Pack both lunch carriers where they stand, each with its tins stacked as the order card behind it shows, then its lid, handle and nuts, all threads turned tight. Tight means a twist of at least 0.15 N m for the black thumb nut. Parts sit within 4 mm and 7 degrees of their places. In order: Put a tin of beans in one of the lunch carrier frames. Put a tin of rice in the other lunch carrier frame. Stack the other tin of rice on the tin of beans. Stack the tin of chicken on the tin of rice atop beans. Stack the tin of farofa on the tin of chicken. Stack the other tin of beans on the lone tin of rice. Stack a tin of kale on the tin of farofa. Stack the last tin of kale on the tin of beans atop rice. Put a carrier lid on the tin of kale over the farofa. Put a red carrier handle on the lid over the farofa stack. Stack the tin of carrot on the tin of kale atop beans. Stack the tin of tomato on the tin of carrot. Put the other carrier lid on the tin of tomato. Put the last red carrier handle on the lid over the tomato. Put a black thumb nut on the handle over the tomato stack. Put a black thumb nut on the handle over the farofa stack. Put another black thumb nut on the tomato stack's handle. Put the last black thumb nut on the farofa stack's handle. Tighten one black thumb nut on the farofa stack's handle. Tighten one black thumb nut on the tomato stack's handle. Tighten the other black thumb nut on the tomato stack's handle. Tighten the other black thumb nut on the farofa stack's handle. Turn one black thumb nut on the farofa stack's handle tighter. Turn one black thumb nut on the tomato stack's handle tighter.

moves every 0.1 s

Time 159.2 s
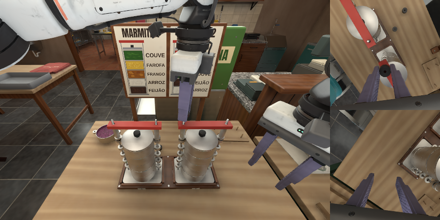C537 R563579289500600500450500586055e628510251 L514557319500600500536500593026e445500291 E500537

L500505500
L500505500
L500506500
L500506500
L500505500
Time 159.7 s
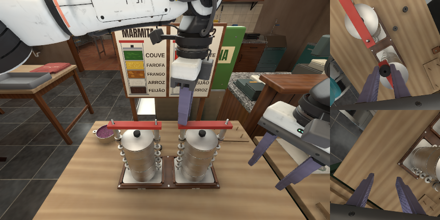C537 R563579289500600500450500586055e628510251 L514560319500600500536500593026e445502291 E500537

L500505500
L500505500
L500504500
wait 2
L500501500500500500514
L500500500
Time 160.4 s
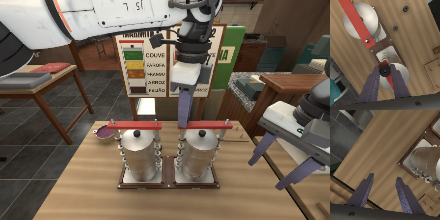C537 R563579289500600500450500586055e628510251 L514562319500600500536500593026e444503292 E500537

hold
L500499500
L500491500
L500481501500501500500
L498473503500504501500
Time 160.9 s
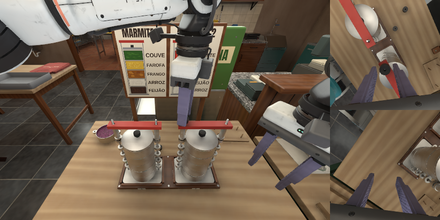C537 R563579289500600500450500586055e628510251 L514558319500600500536500593040e445501291 E500537

L495472507500507501515
L489484515500509501500
L483500523501510502500
L479517528502513502500
L478527530502517502500
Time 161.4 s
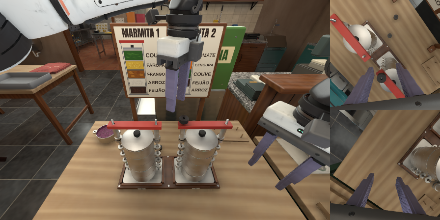C537 R563579289500600500450500586055e628510251 L507554329498600502553500585055e445502291 E500537

L480531529502519503500
L482531527502518503500
L483530524503518502500
L483530523503519502500
L484530522503519502500
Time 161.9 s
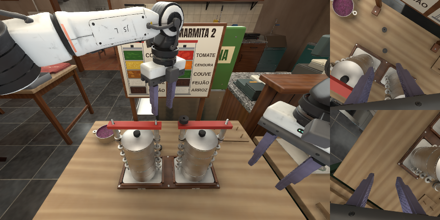C537 R563579289500600500450500586055e628510251 L497570343495600507579500561055e439511296 E500537

L486530522503518502500
L487530521503518502500
L487531520503518501500e489513503
L486531520503518501500
L486531520503519501500
